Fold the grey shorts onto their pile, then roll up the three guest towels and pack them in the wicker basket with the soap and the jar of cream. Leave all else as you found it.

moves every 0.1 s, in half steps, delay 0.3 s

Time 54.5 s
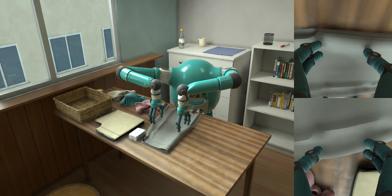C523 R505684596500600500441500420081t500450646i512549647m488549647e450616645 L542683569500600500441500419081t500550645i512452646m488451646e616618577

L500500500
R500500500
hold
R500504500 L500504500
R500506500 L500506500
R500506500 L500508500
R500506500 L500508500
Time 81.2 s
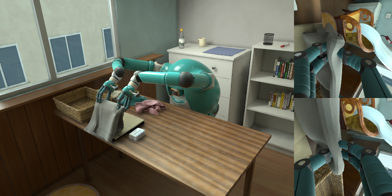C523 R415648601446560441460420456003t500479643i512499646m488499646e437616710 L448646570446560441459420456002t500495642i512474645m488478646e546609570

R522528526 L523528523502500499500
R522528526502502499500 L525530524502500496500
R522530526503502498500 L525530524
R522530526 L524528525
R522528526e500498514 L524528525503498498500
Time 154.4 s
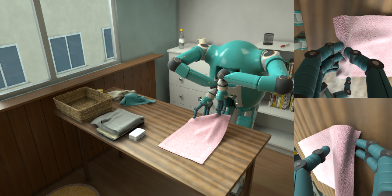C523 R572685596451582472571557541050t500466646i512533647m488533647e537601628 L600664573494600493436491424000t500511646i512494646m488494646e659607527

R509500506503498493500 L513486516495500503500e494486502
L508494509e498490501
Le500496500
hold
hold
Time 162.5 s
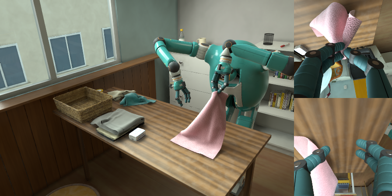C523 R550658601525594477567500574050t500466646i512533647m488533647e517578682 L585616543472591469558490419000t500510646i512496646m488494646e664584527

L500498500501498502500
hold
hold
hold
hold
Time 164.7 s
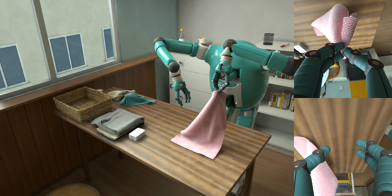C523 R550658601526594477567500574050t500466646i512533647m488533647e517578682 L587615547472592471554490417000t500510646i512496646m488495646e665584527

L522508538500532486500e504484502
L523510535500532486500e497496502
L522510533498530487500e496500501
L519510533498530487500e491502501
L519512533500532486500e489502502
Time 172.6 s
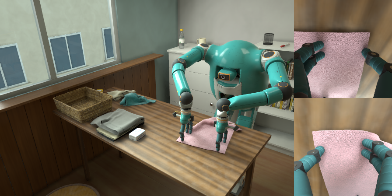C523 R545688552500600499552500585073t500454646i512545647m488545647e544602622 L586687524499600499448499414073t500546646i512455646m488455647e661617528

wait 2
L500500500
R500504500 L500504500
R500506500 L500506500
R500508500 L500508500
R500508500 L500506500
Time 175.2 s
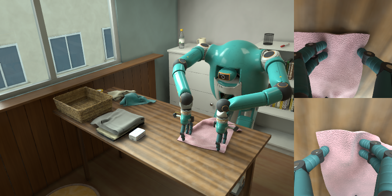C523 R545689552501600500552500585056t500465645i512538646m488539646e545603621 L587688524499600500448499414056t500535646i512462646m488462647e661617529

Rt500504500m500495500 Lt500495500i500505500m500505500
Rt500504500i500495500 Lt500495500i500505500m500505500
Rt500504500m500495500 Lt500495500i500505500m500505500
Rt500504500 Lt500495500i500505500m500505500
Rt500504501i500496501m500496501 Lt500495500i500505500m500505500
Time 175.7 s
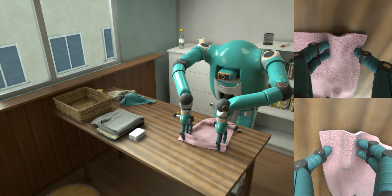C523 R545689552501600500552500585047t500470645i512534646m488534646e545603621 L587688524499600500448499414045t500529646i512467646m488467647e661617529

Rt500504501m500496501 Lt500495500i500505500m500505500
Rt500505500i500496500m500495500 Lt500495500i500505500m500505500
R498508501t500506500i500495500m500495500 Lt500495500i500505500m500505500
Rt500506500i500495500m500495500 Lt500495500i500505500m500505500
Rt500506500m500495500 L501508497t500495500i500505500m500505500
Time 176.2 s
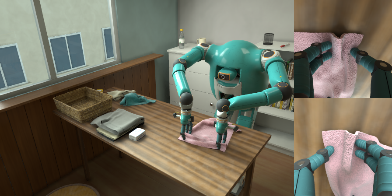C523 R545689552501600500552500585039t500475646i512531647m488531647e545603621 L586688524499600500448499414033t500522646i512472646m488472647e661617529

Rt500506499i500495500m500495500 Lt500495500i500504500m500505500
Rt500506499m500495500 Lt500495500i500504500m500505500
Rt500506500i500496500m500495500 Lt500495500i500504500m500505500
Ri500496500m500495500 Lt500495500i500504500m500505500
Rt500504500i500496500m500495500 L502506499t500495500i500504500m500505500
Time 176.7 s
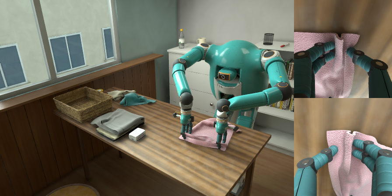C523 R545689552500600499552500585025t500483645i512526646m488525647e545603621 L586688524499600499448499414020t500515646i512478646m488477647e661617529

Rt500505500i500496500m500495500 Lt500494500i500504500m500505500
Rt500506500i500496501m500495500 L502508499t500494500i500504501m500505500
Rt500506500i500496501m500495500 Lt500494499i500504500m500506499
R498508501t500506499i500495500m500495500 Lt500499499i500506500m500506499
Rt500506500i500494500m500495500 L502508499i500507499m500504499
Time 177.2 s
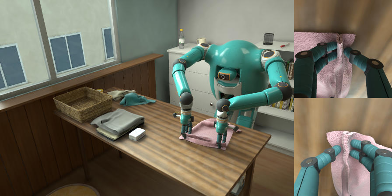C523 R545689552500600499552500585015t500489646i512521646m488520647e545603622 L586688524499600499448499414010t500509646i512482647m488481647e661617529

Rt500506500i500494500m500494500 Lm500502499
Rt500503500i500494500m500494500 Lt500493497i500504498m500504498
R498508501t500501498i500493499m500493499 Lt500485493i500510496m500510496
Rt500501499i500497499m500492499 Lt500478489i500516494m500516494
Rt500511495i500492497m500492497 Lt500478488i500517493m500517494
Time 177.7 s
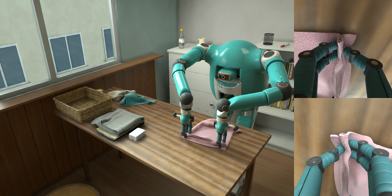C523 R545689552500600499552501585005t500495647i512517647m488516648e545603622 L587688524499600499448499414009t500509646i512484647m488483647e661617529

Rt500519491i500487495m500487495 Lm500517494
Rt500525486i500482492m500483491
hold
Ri500483493 L500508500
hold
hold
R498508501
hold
hold
R498510501
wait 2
R498508501
hold
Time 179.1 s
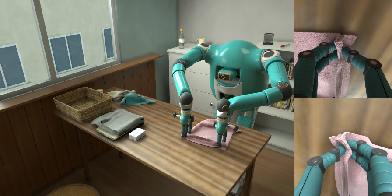C523 R545689552500600499552501585000t500497645i512514646m488514647e545603621 L587688524499600499448499414005t500506645i512485646m488484646e661617529

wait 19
R501490509498504504500 L503488501498504501500
R504468517494508506500 L505466504493508504500
R506438520487506509500 L505436511486506507500
R510416522483502511500 L510416519482502509500
R508408523482500512500m500482493e470408541 L510410522482500512500
R506410520482500512500 L508412519482500512500
R505410518482502512500 L504412517482502512500
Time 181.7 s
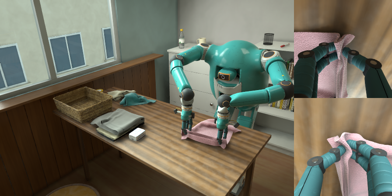C523 R546680555495600493555509583000t500497645i512514646m488514647e537590628 L587678526495600492445491417005t500506645i512485646m488485646e666611526

R505408518482502512500 L503410515482504512500
R506408520482504512500e494432542 L503410515482504512500
R507408522482504512500e500430543 L502410513482504512500
R506410520482506512500e501436542 L499408513482506512500
R505412518482506512500e503444541 L498410511482506512500e504476499
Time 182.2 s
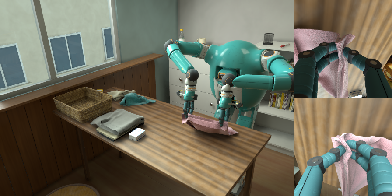C523 R547655560482595475553530579000t500497645i512513646m488514646e533569640 L589654530482595475446470421004t500507645i512485646m488485646e672600524

R504410517482506512500e506448542 L497412509482506512500e504458502
R502408518483506514500e509450539 L496412508482506512500
R499408517481506515500e510452541 L491408508481506515500
R495408515481506515500 L488410508481506515500
R490402511481506515500 L483402504481504515500
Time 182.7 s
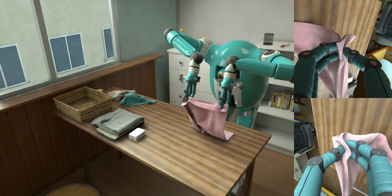C523 R548630565470587461553550569000t500497646i512513646m488513646e534554652 L588629533470587460447450431004t500507646i512485646m488486646e674588525

R486396507481506515500 L478396500479506516500
R479396504482506517500e514464539 L473396496479506516500
R477396501480506518500e516466535 L468398492479506516500
R475410495482506517500 L467410486481504515500
R473426489484504515500 L467426483481504515500
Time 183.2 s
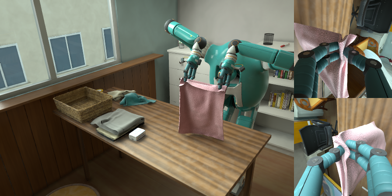C523 R546603567456573448547568556000t500497646i512513646m488513646e537543663 L584602534455573448453432444004t500507646i512486645m488486646e672578527

R471450478484502513500 L467452476484504513500
R469472470486502512500 L467472469486502512500
R460486457489500509500 L460486454489500512500
R451492444489500509500e499512472 L451492444489500509500e487508499
R438494431491500508500e500516464 L441494431491500508500e478508503
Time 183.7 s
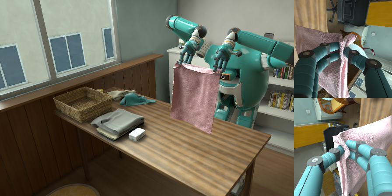C523 R538583564445558440539582543000t500497646i512512646m488513646e539541666 L575582529445558440461419457004t500508646i512487645m488486645e668573528

R434496426493500507500e500522457 L434494426491500508500
R441498436494500506500 L442500433
R457500452 L457500449495500503500
R476500475497500502500 L478498474
R493500493 L495500492
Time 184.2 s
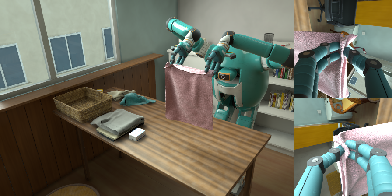C523 R523581548441549436533587536000t500497646i512512645m488512646e539546656 L560580512441549435467413464004t500508646i512487645m488487645e661576529

R500500500
hold
hold
hold
L500500500
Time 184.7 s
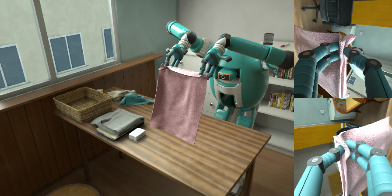C523 R519580543440547435532588535000t500497646i512512645m488512646e539547653 L555580508441547435468412465004t500508646i512487645m488487645e659577530

hold
hold
hold
hold
hold
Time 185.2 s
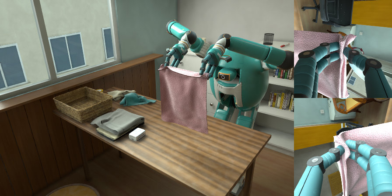C523 R519580543440547435532588535000t500497646i512512645m488512646e539547653 L555580507441547435468412465004t500508646i512487645m488487645e659577530

hold
hold
hold
hold
hold
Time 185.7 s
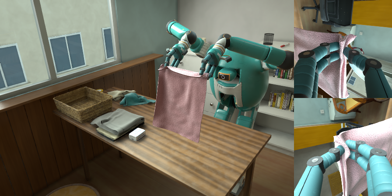C523 R519580543440547435532588535000t500497646i512512645m488512646e539547653 L555580507441547435468412465004t500508646i512487645m488487645e659577530

hold
hold
hold
hold
hold
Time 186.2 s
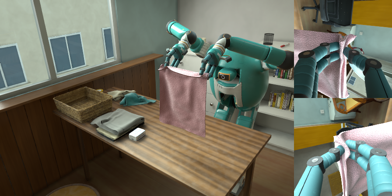C523 R519580543440547435532588535000t500497646i512512645m488512646e539547653 L555580507441547435468412465004t500508646i512487645m488487645e659577530

hold
hold
hold
hold
hold
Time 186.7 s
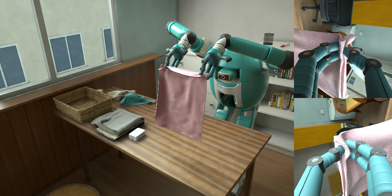C523 R519580543440547435532588535000t500497646i512512645m488512646e539547653 L555580507441547435468412465004t500508646i512487645m488487645e659577530

hold
hold
hold
hold
hold
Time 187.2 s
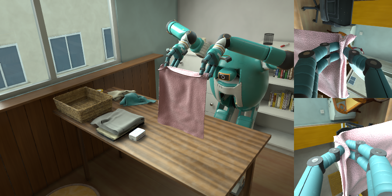C523 R519580543440547435532588535000t500497646i512512645m488512646e539547653 L555580507441547435468412465004t500508646i512487645m488487645e659577530

hold
hold
hold
hold
hold
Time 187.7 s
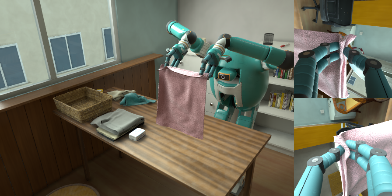C523 R519580543440547435532588535000t500497646i512512645m488512646e539547653 L555580507441547435468412465004t500508646i512487645m488487645e659577530

hold
hold
hold
hold
hold
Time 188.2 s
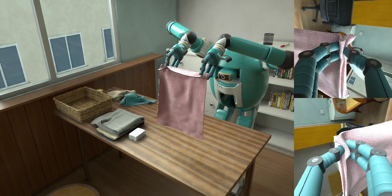C523 R519580543440547435532588535000t500497646i512512645m488512646e539547653 L555580507441547435468412465004t500508646i512487645m488487645e659577530

hold
hold
hold
hold
hold
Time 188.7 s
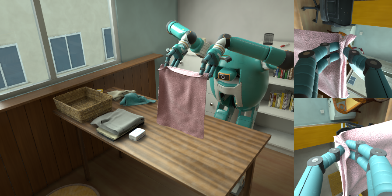C523 R519580543440547435532588535000t500497646i512512645m488512646e539547653 L555580507441547435468412465004t500508646i512487645m488487645e659577530

hold
hold
hold
hold
hold
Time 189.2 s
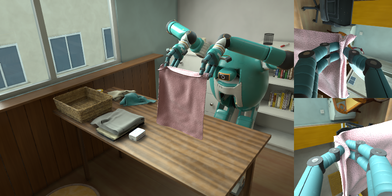C523 R519580543440547435532588535000t500497646i512512645m488512646e539547653 L555580507441547435468412465004t500508646i512487645m488487645e659577530

hold
hold
hold
hold
hold
